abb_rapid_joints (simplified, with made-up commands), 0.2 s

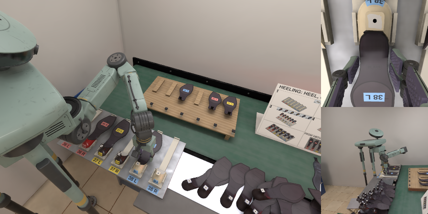R joints -24 104 81 143 -106 -84 -138, 407 -220 63, 0 0 -100, -30 95 0, 51. Torso joints 598. Base. Camera 144 -527 783, 54 46 -70, 68 -74 3
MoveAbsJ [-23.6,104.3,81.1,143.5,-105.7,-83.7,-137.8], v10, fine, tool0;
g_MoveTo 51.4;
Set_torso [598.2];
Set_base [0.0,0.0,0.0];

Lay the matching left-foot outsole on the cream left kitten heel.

MoveAbsJ [-23.6,104.2,81.1,143.5,-105.6,-83.8,-137.3], v10, fine, tool0;
g_MoveTo 66.8;
Set_base [-0.3,0.1,0.0];
